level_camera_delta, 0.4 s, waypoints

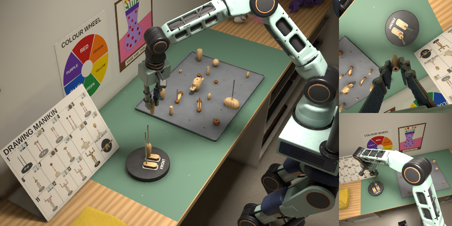R -58 1067 1294, -7 99 12, -82 1 -58, 20. Base. Camera 1339, 0 65 76, 100 0 0

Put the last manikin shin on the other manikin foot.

R479490425500502501480
